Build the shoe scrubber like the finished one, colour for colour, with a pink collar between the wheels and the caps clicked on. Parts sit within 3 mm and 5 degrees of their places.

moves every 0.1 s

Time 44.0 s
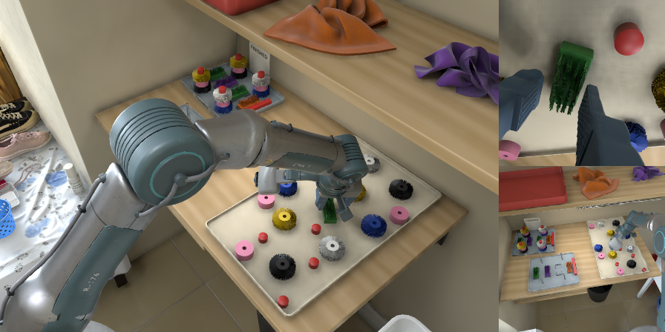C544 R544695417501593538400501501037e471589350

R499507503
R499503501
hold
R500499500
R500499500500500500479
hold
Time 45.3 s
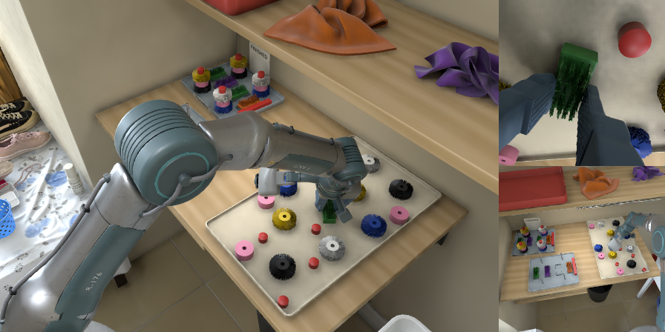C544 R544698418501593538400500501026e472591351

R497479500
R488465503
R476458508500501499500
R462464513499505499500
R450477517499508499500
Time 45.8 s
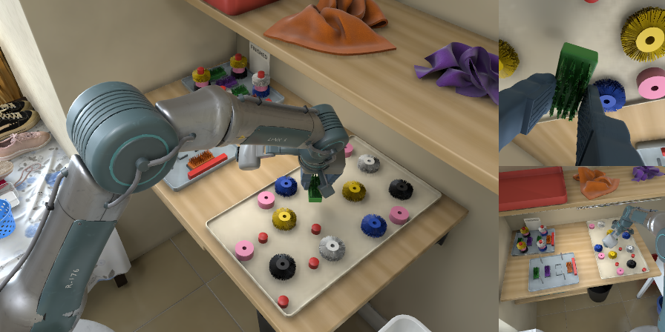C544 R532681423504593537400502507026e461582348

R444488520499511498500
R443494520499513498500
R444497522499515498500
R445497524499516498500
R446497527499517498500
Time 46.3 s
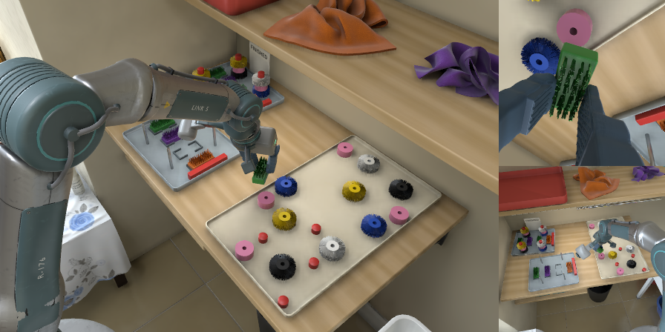C544 R502678435518593532406507533026e440573349

R448497529499517498500
R450497532499517499500
R451497534499517499500
R454497537498517498500
R456497539498517498500
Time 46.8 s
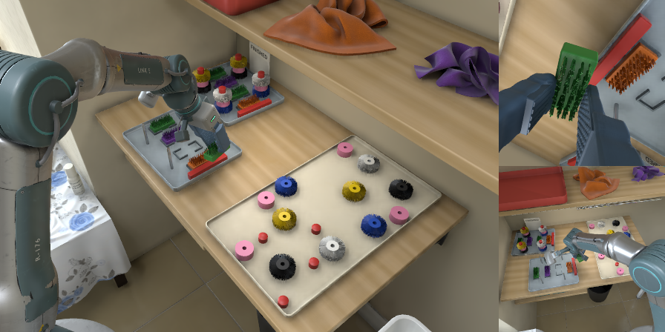C544 R476677455531593521421512560026e429574359

R458498541499516499500
R461497541499514499500
R466497536499511499500
R472497530500508500500
R481497520500505500500
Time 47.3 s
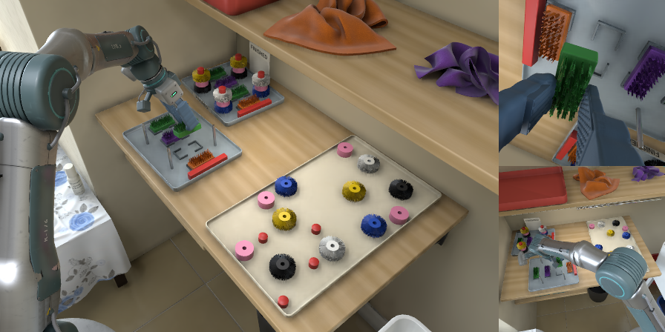C544 R458677475535593511436515576026e422585377

R489498512500503500500
R495499505
hold
R500498498
hold
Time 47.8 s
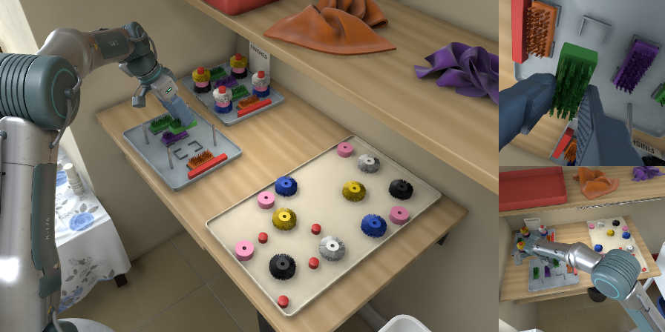C544 R456677477536593510438515577026e421587381

hold
hold
R501498498
hold
R501498498
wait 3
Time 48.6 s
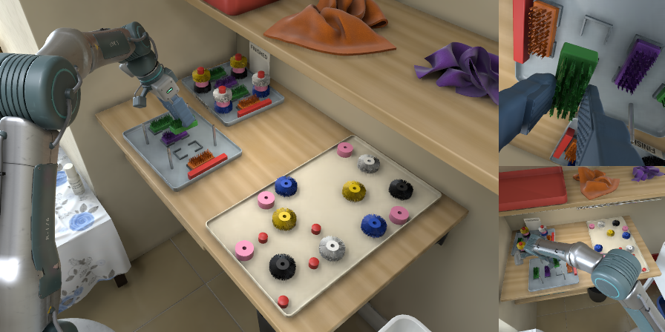C544 R456677477536593510438515577026e421587380

R500509498
R500520498
R500531499
R500535499
R500529499
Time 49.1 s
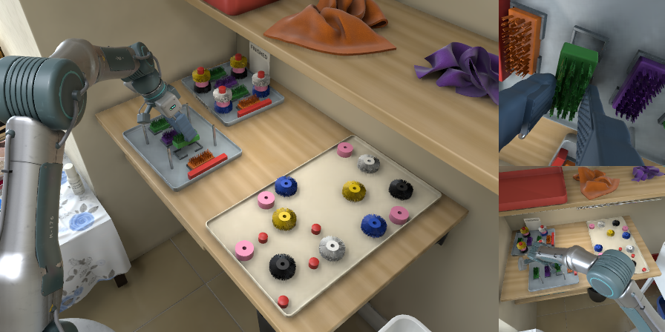C544 R456691477536593510438516577026e422590384

R500518499
R499509498
R500505498
R501501500
R502500501
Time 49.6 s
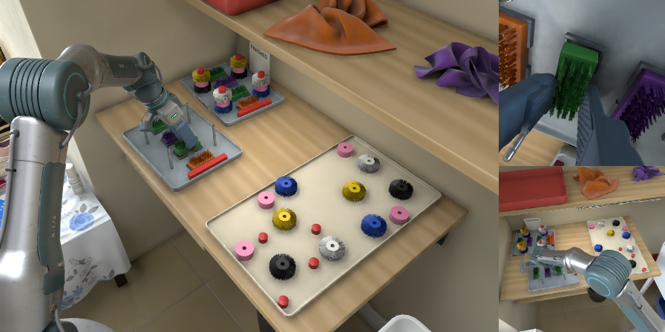C544 R457696477536593510438515577026e422592386

R501499500501499500500
R500500500501499499500
R499500500501500498500
R498500501503500499500
R499501499508500503500
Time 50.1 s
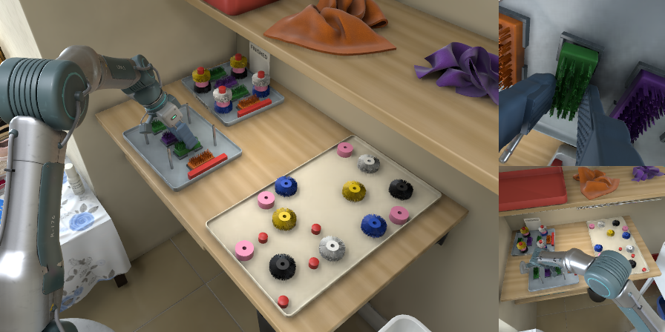C544 R456696478536592514437513577026e422592386

R500501498511500507500
R500500498508500506500
hold
hold
R500499499500500500510
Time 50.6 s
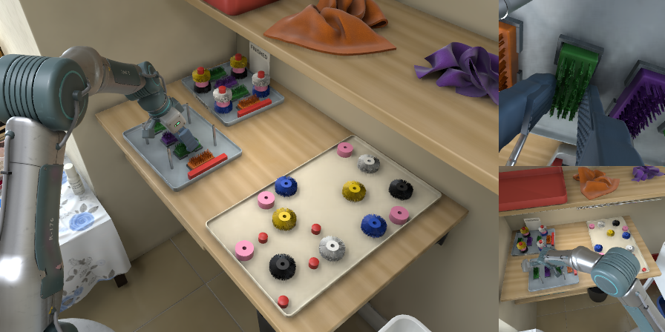C544 R456697477530593522437502577026e424589382

R500499499500500500508
hold
hold
hold
R499498499
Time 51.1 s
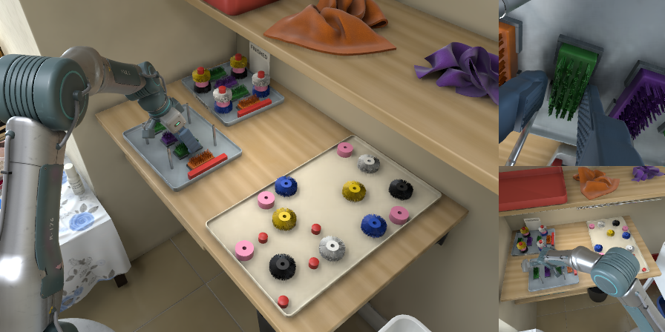C544 R456697477530593522437502577034e424589382

R499497499
R499489499
R500477499
R500459498
R502448494
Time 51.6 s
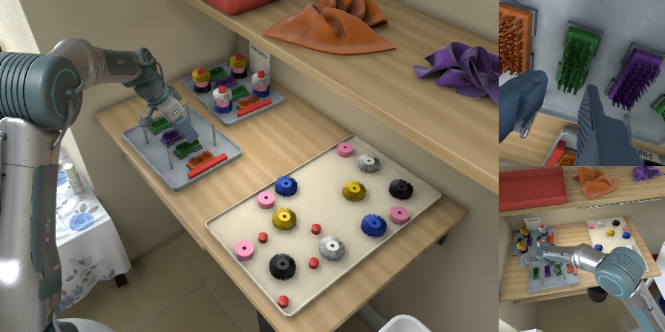C544 R456685477531593523437502577034e423586378

R513456477500500501500
R525476458499500502529
R532494447499500502500
R532504444498500502500
R533509443497500503500
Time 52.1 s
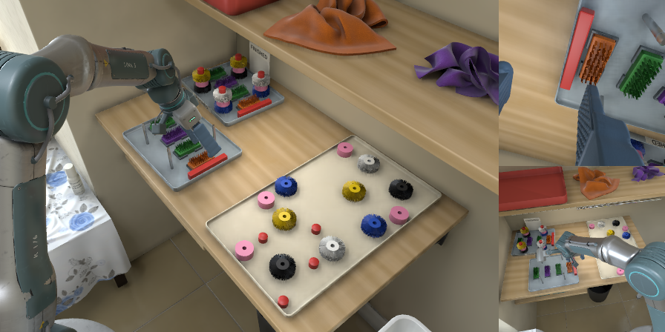C544 R468677456528594522436501577063e426575360

R533509443497500503500
R533509443497500503500
R533508443497500503500
R533509443497500503500
R533509443497499503500
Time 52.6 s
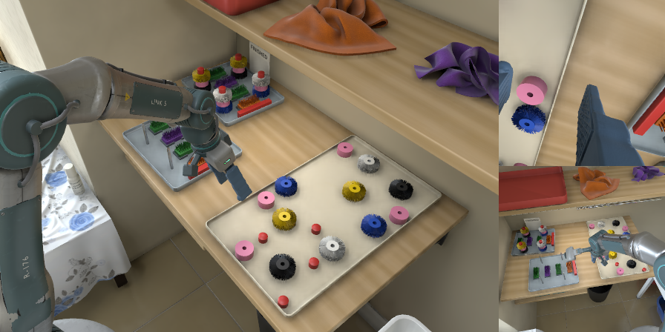C544 R488683423521596517435500576063e431569346

R533509443497500503500
R533508444497500503500
R533508444497500503500
R533508445497500502500
R529508450497500502500
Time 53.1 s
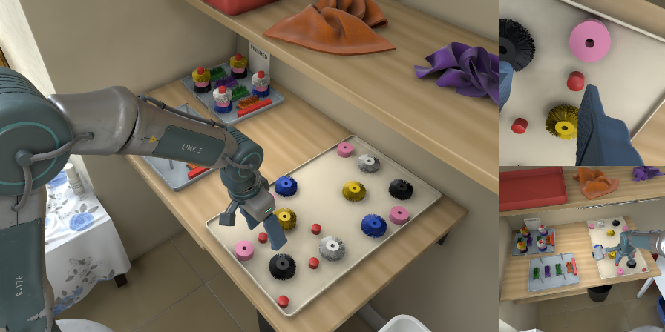C544 R505688393515598514435499576063e436568336

R524506458
R517504471498500501500
R510502482
R504500492
hold
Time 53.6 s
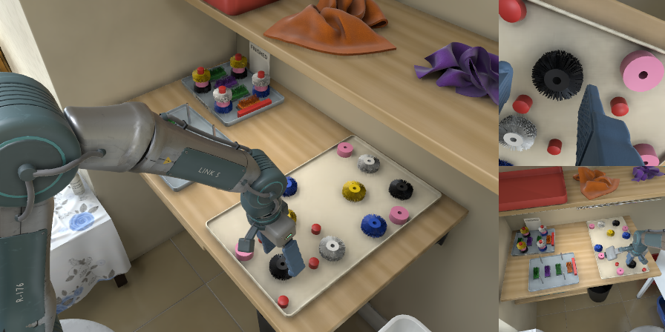C544 R512690382514598512434500576063e440568333

hold
R500499500
hold
hold
R499499500
R498499501
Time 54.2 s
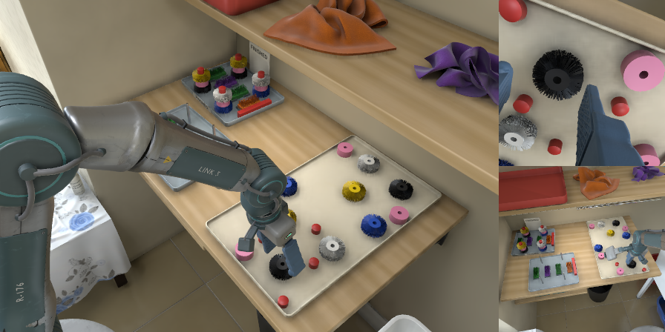C544 R512690382514598512435500576063e440569333

hold
R499499500
hold
hold
R501509500
R502518501
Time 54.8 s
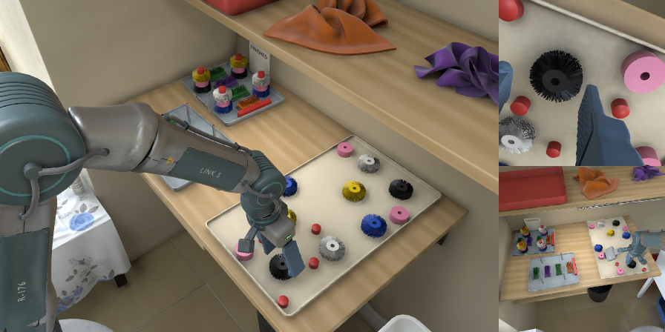C544 R512692382514598512435500576063e441569334

R502520502
R502515501
R501510500
R501507500
R500503500
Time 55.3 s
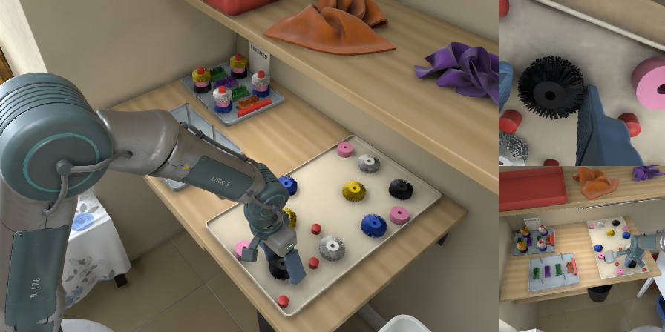C544 R513700383514598512435500576063e446571337

R500501500
hold
hold
R499498499500500500482
hold
hold
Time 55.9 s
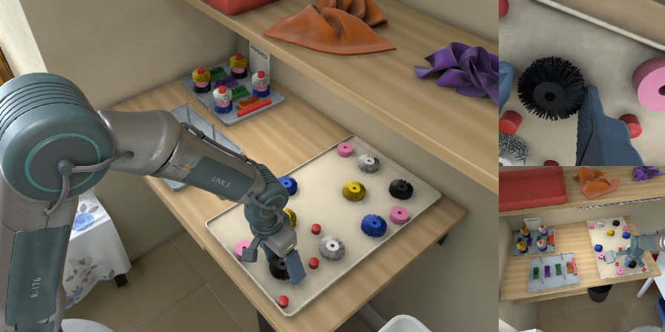C544 R514700383514598512435500576063e447572337

hold
hold
hold
R500490500500500500490
R499478501
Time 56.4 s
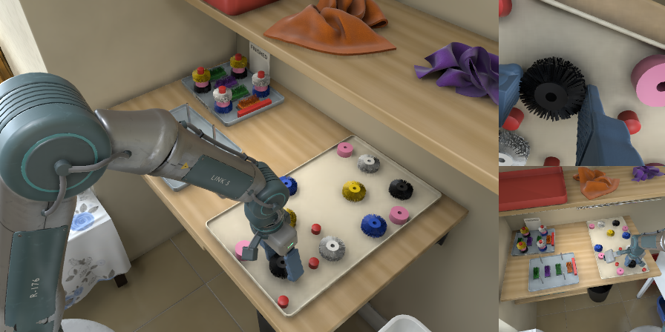C544 R514699383514598512435500576055e446571337

R495461507
R491452515
R483456530
R477469544500499500500
R472484553500498500500
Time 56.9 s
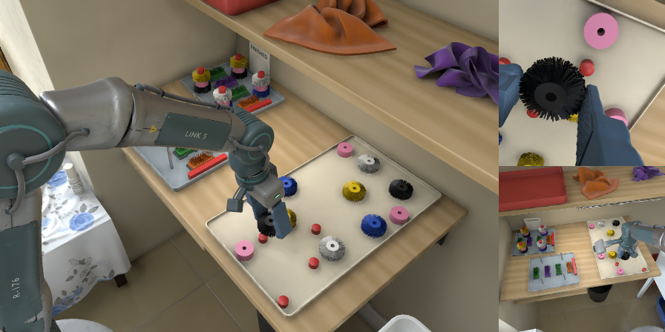C544 R506678398514598511434501575055e435568335

R470494556500497501500
R470498557501497501500
R470499557501497500500
R469500557501496500500
R469500557501496501500
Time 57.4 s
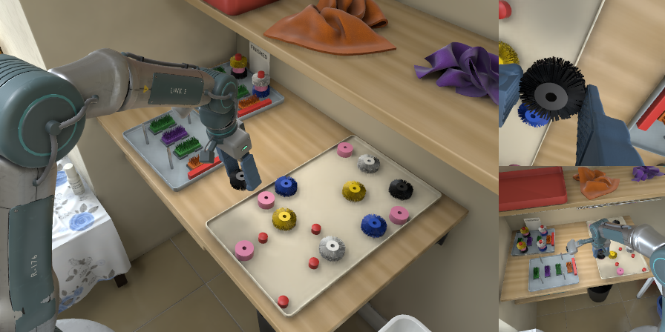C544 R490677429514598512430501571055e435571348

R470500557502496501500
R470500556502496501500
R470500556501496500500
R470500557501496500500
R471500557501496501500
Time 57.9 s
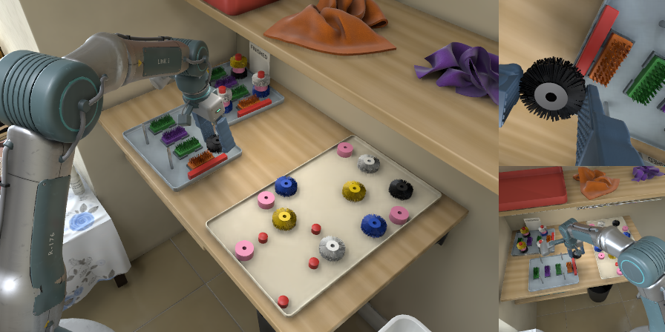C544 R474677461512598513425501566055e434580367

R471500556501496501500
R471500556501496500500
R470499556501496500500
R471499555501496500500
R472499554501497500500
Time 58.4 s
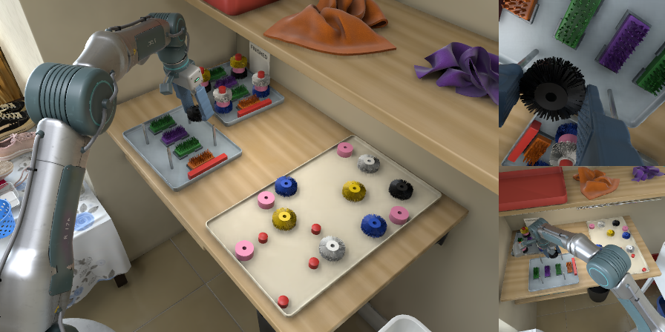C544 R459678491511598513421501561055e431597389

R475499548501497500500
R479499540
R486499527
R492499515502499501500
R496498505
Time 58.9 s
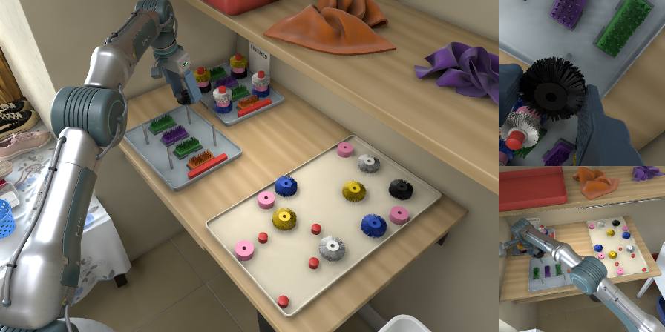C544 R451678508510598515419500559055e428618404

R499498500
hold
hold
hold
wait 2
R500498497
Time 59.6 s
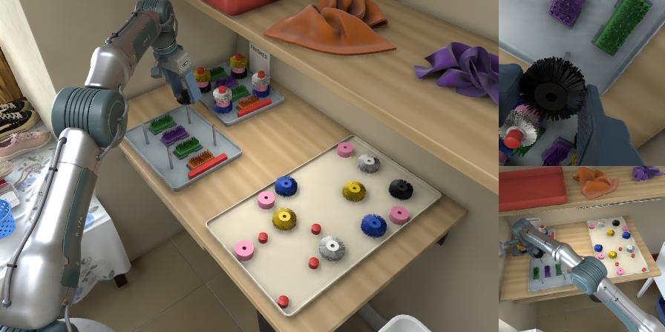C544 R451678508510598515419499559055e428618404

hold
hold
hold
R500502498
R499506498500500499500
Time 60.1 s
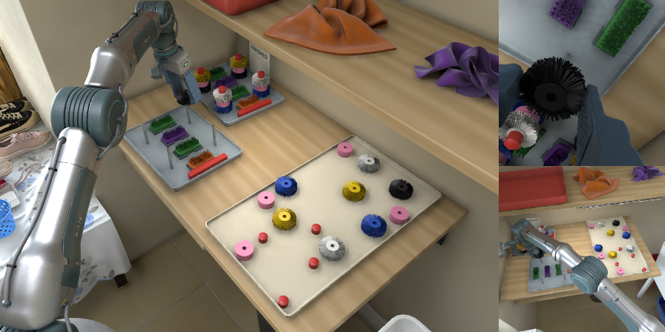C544 R451679508510598515419499559055e428618404

R499509498
R499510498
R500515498
R500520498
R500526498
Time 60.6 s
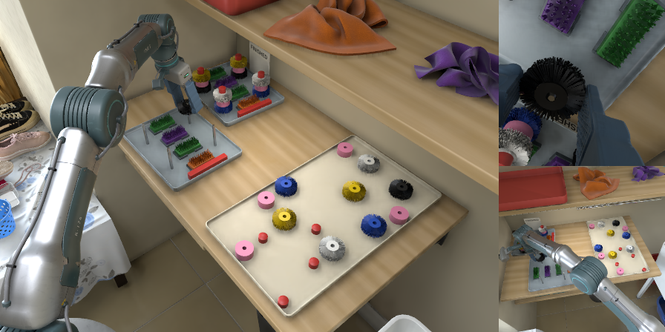C544 R451688508511598515419500559055e428618404

R500527499
R500523499
R500517499501500500500
R500510498
R500506498
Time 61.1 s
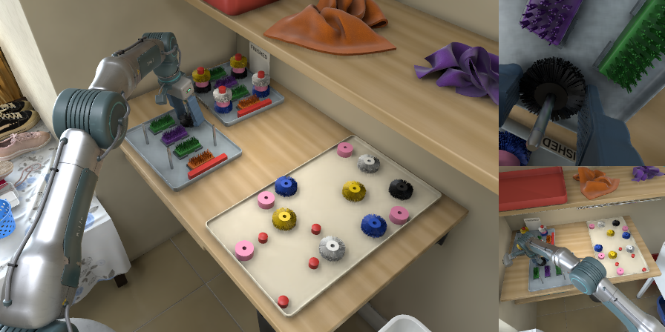C544 R451699508511598515419500559055e428619405

hold
hold
hold
R500498498500500500510
R499498499500500500507
hold
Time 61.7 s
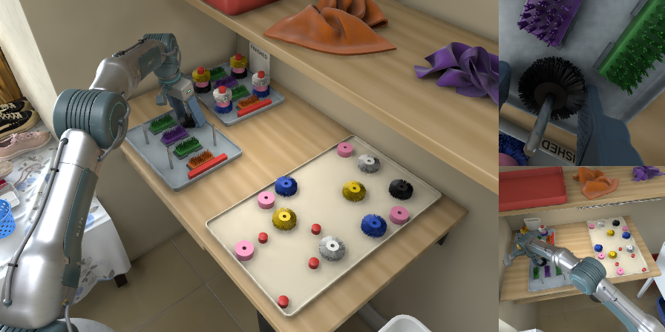C544 R451699508511598515419500559065e428620405

hold
R500499498
hold
R499494499
R499485499
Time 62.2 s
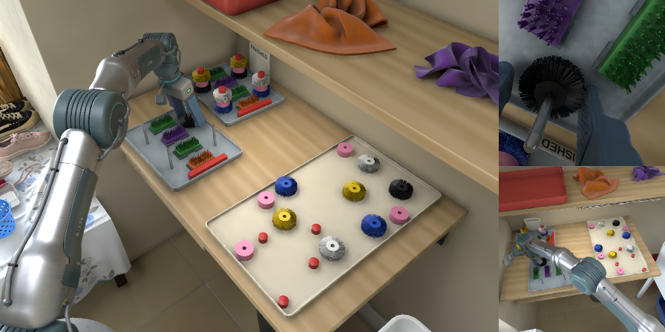C544 R450698508511598515419500559062e428620405

R500470497
R502454495
R506450489501499500500
R511461480502497499500
R521478473503494498487
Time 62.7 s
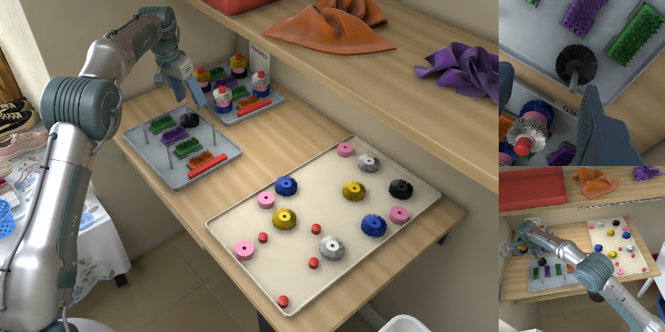C544 R453679504511598517418499557062e428609399

R534494470505491496500
R545506471507488496500
R551510473509486496500
R554512477510485495500
R555512479511485495500
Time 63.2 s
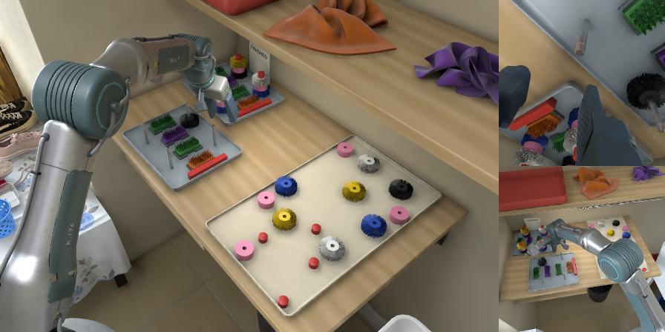C544 R479683489513593536406500534049e437593383

R555512480511485496500
R556512480510485497500
R556512481509486498500
R556511481508488498500
R557509481506490499500
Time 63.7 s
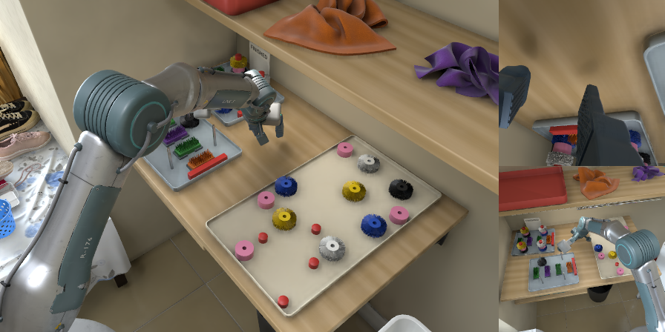C544 R510690478505585553400500510049e454593375

R557506481504492499500
R557504482503493499500
R558500483503495499500
R559497483503496500500
R558495484502496500500
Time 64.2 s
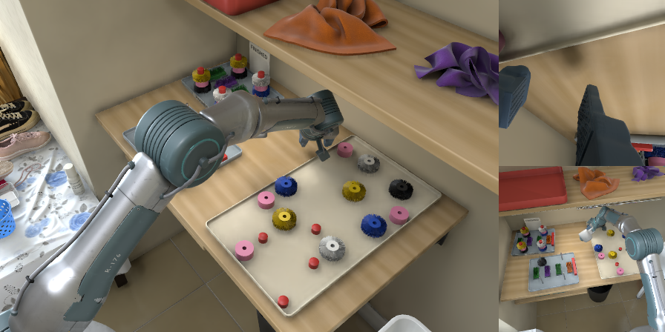C544 R541691469499582558400500498049e473605371

R553494486502496499500
R545492488502496499500
R534492491502497500500
R522494495502498500500
R511497498
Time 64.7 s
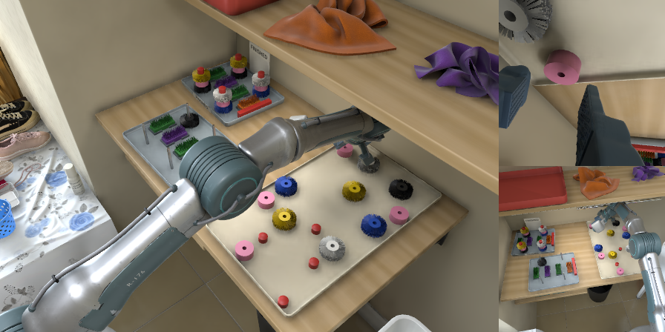C544 R560688464495580560400500492049e487622369

hold
hold
hold
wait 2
R498499500
hold
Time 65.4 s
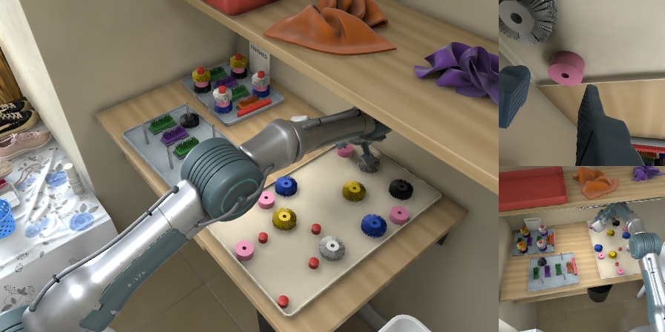C544 R561688464496580560400501492049e488623369

hold
hold
R498509507
R497519514
R497522516
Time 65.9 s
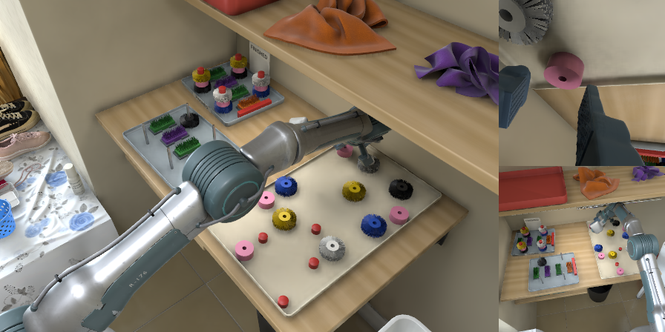C544 R561691466496580560400501492049e488627372

R499514511
R499508507
R499505505
R499503502
R499501500
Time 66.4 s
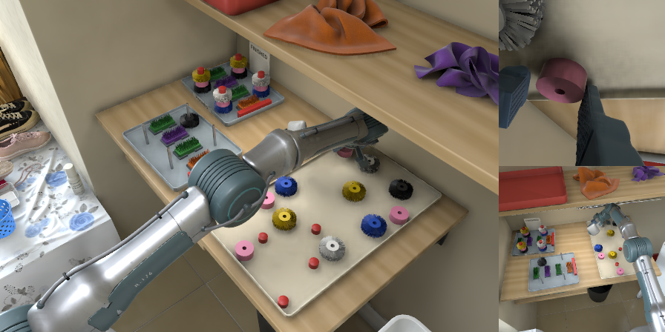C544 R561698472496580560400501492049e489634375

hold
hold
R499498499500500500482
hold
hold
hold
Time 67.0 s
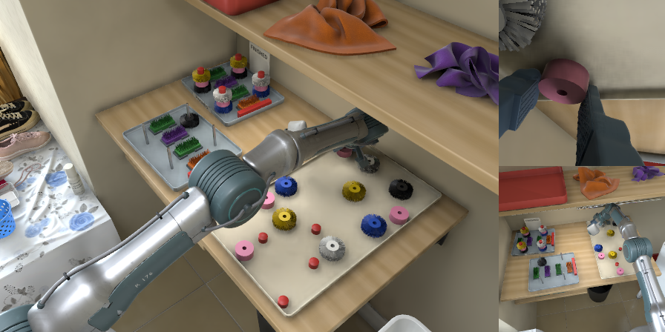C544 R561698472496580560400501492039e489634375

hold
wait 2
R498499499501500500490
hold
R499499498500500500500
hold
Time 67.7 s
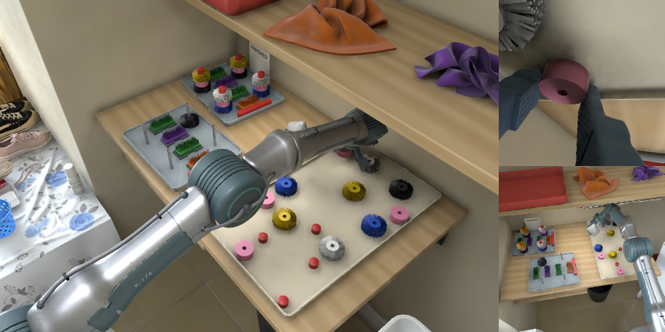C544 R561698472496579561400501492038e489634374

R499499499
hold
hold
R496490499
R491482500
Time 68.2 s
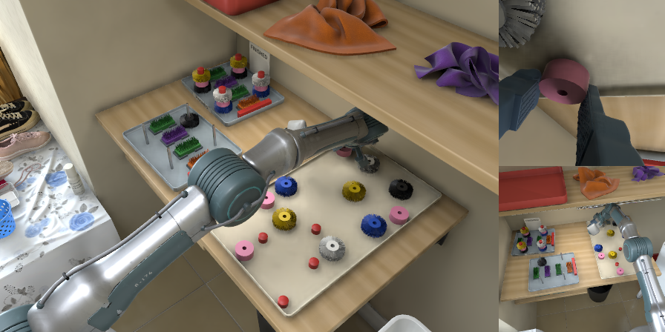C544 R560696472496580560400500492038e489633374

R474475502
R455477503500499500500
R442480504500497499500
R438486504499495500500
R437490504499494501500
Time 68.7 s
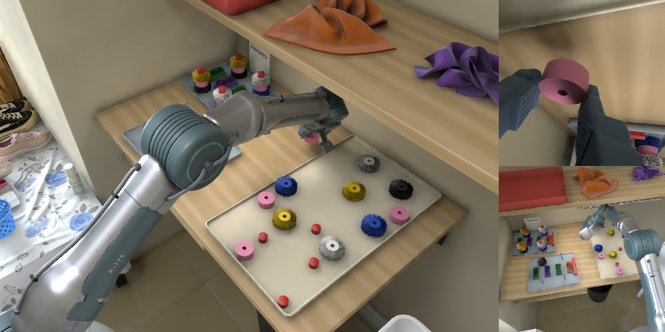C544 R534687475494580560401501488038e475608373

R437491505499494501500
R437490506500494501500
R438489508500493500500
R439489510500493500500
R439490512500493501500
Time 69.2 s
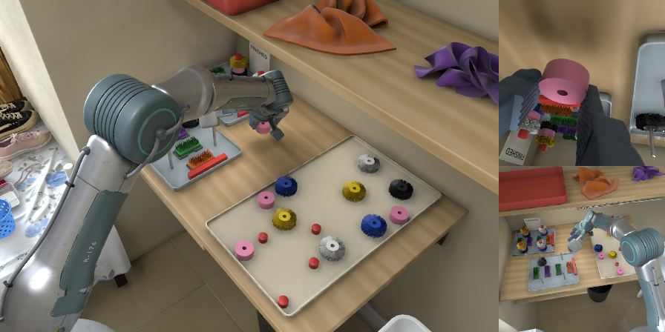C544 R501682480487580559403502476038e458594372

R440489515500494501500
R441488517500494501500
R442488521500493500500
R444488524500493500500
R446488527500494501500
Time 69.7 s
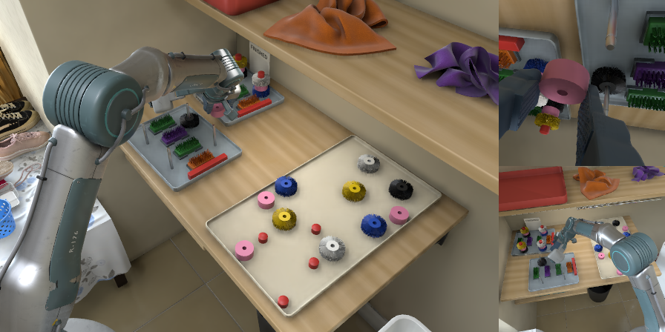C544 R473677491481580557406501466038e444589376

R448489527501495501500
R454492524501496500500
R462495519501497500500
R475499512
R486503506500498501500
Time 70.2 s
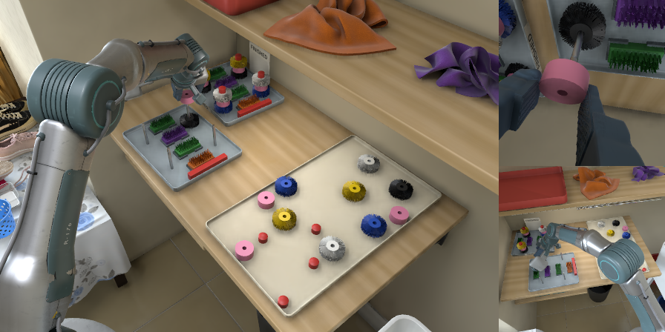C544 R451675503477580556408501461038e436591382

R494502502
hold
hold
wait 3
R501498498
hold
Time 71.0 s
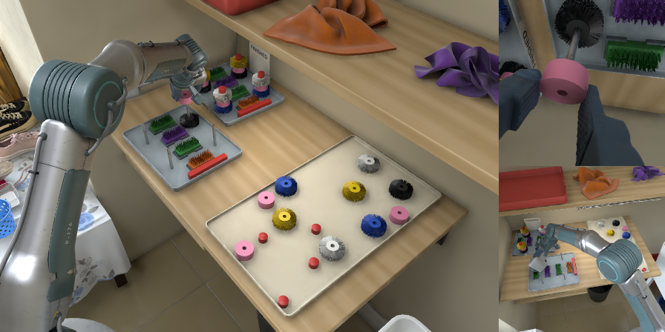C544 R449676504476580555409500459038e436592383

R501498498
hold
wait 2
R500502499
R500506500
R500509500
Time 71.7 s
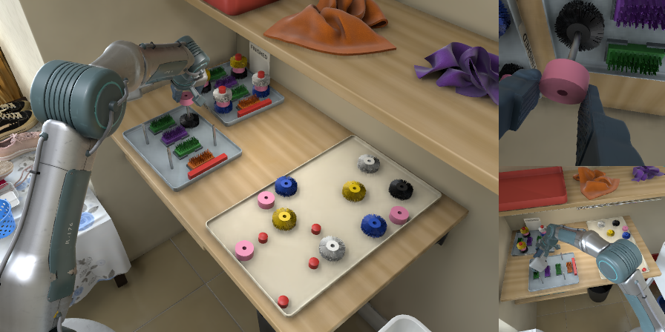C544 R450677504476580555409500459038e436593383

R500510499
R500514498
R500518498
R500521499
R500520499
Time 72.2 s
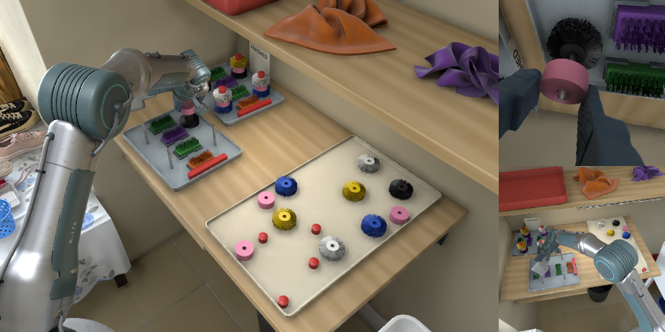C544 R450687504476580555409500459038e437596386

R500514498
R500509498
hold
R499500499
hold
hold
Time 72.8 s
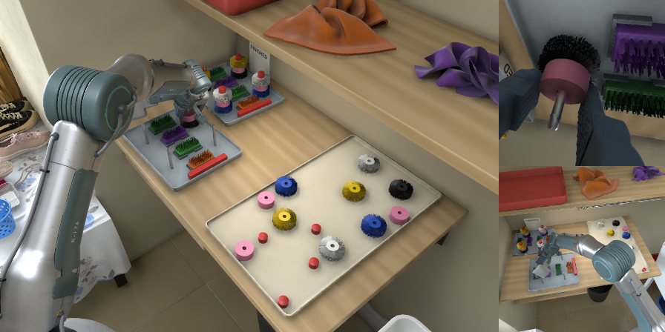C544 R450692504476580555409500459038e438598387

R500499499500500500510
R500499499500500500509
hold
hold
hold
R499497498
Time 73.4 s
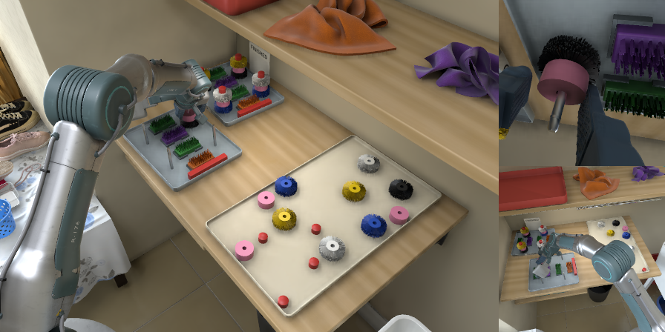C544 R450692504476580555409500459047e438598388

R499496498
R499489498
R500480497
R506466488
R514459477
